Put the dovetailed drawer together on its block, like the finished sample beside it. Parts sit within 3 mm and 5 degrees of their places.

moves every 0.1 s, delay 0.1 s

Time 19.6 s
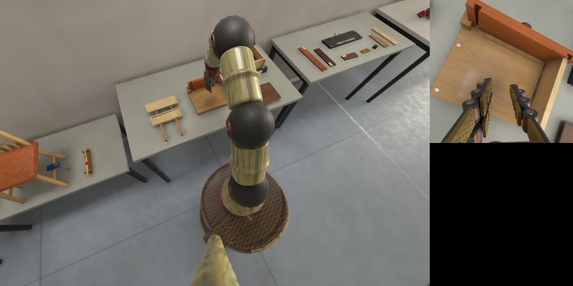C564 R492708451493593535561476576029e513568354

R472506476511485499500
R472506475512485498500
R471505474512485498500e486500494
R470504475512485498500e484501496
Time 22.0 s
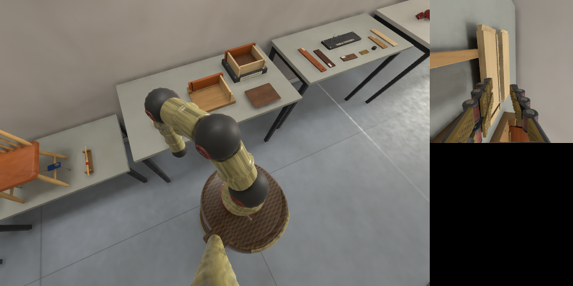C564 R427730399462530587487405528029e463604331

hold
R501498501
R502499502
hold
hold
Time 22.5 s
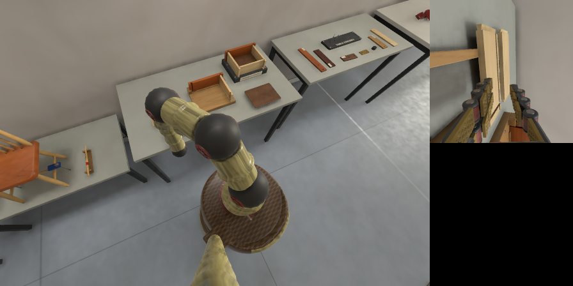C564 R427730400462531587487405528029e463604331

hold
R499507501e495510505
R497515503e492518508
R495522504
R495520505499499501500
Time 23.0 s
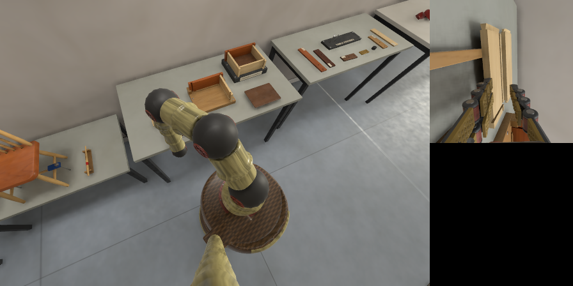C564 R426732400462531587487405528029e461607333

R495515507
R495509511
R494503513500500500500
R495500513
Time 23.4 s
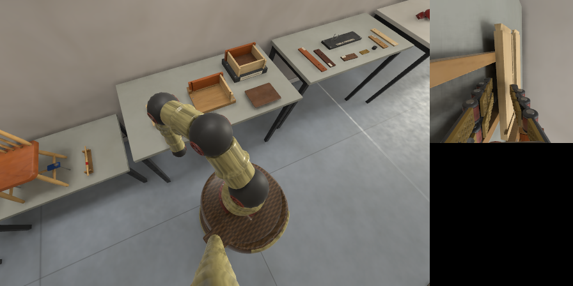C564 R424740404461531587488405528029e460614335

R495497513
R497497512
R498494507
R500491502
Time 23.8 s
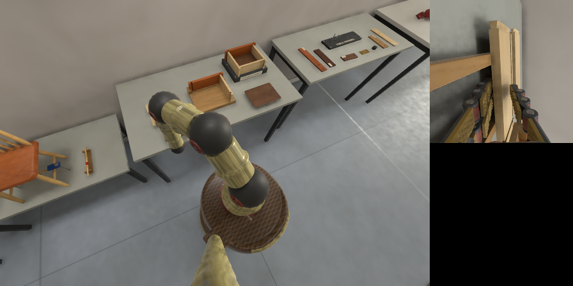C564 R421740409461531587488405528029e461615337

R501492499
hold
hold
R501498500500500500471
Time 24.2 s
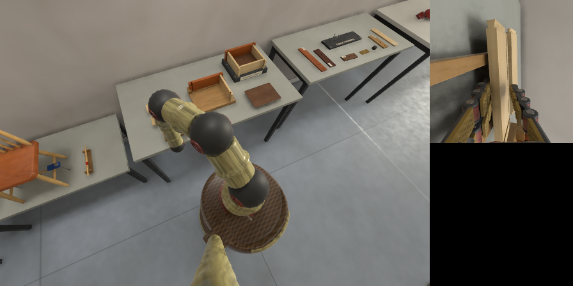C564 R421738409461531587488405529029e461613337

hold
hold
hold
hold
hold
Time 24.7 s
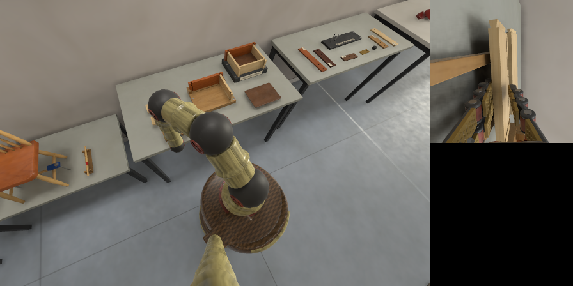C564 R421738409461531587487405529020e461613337

hold
hold
hold
hold
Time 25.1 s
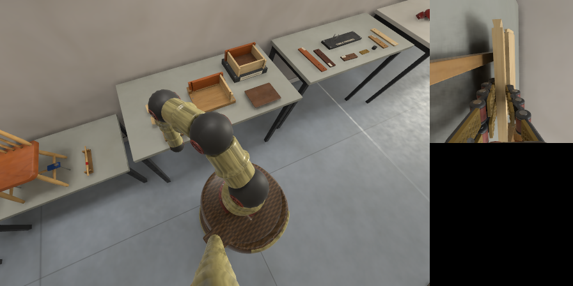C564 R420737410461530587488404527014e461613337

R504491499496500500500
R506479500493500501500
R509471504489501504500
R513471507486502506500
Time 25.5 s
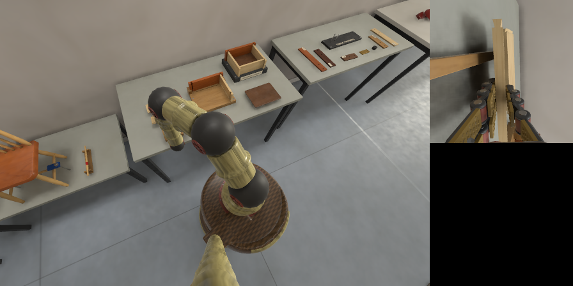C564 R422734410461533586488406531014e463607337

R516474510483503507500
R516476511482503507500
R517478512481504507500
R519480512481505506500
